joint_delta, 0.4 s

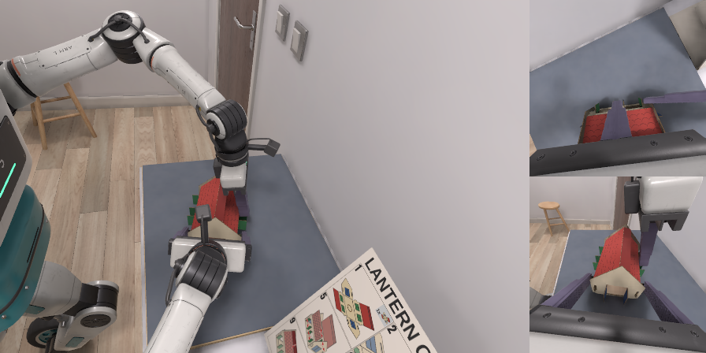R joints 84 46 -91 108 -77 38 -24, 486 -4 80, 19 75 -63, 97 -24 0, 121. L joints 112 15 -115 79 -73 68 44, 565 53 89, 21 -5 -98, -25 -97 0, 0. Torso joints 248. Camera 412 -449 679, 26 70 -67, 96 -24 13

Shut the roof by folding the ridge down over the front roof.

R501498497500496504503494 L523522497550470469537500
